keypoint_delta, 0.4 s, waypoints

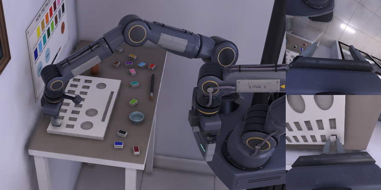R -284 1170 1308, -7 98 16, -16 15 -98, 18. L 197 939 970, 0 100 0, 20 0 -98, 110. Base. Camera 1209, 2 62 78, 100 -3 0

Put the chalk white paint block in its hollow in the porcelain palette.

R498505506505506477507500488 L500500500500500500500500500 B500500500
